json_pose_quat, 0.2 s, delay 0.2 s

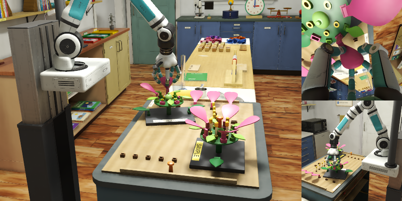R 446 219 167, -7 29 -95, -27 91 30, 58, tips 0 -36 146, 36 -12 146, 22 30 146, -22 30 146, -36 -12 146. Base. Camera 770 -1396 634, -23 92 -33, 97 23 -3
{"arm": {"position": [0.446, 0.219, 0.167], "rotation": [0.012, 0.142, -0.978, -0.152], "gripper": 0.058, "thumb": [0.000, -0.036, 0.146], "index": [0.036, -0.012, 0.146], "middle": [0.022, 0.030, 0.146], "ring": [-0.022, 0.030, 0.146], "little": [-0.036, -0.012, 0.146]}, "base": [0.000, 0.000, 0.000]}

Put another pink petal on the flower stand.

{"arm": {"position": [0.447, 0.219, 0.160], "gripper": 0.055, "thumb": [0.000, -0.037, 0.146], "index": [0.034, -0.011, 0.146], "middle": [0.021, 0.029, 0.146], "ring": [-0.021, 0.029, 0.146], "little": [-0.034, -0.011, 0.145]}}
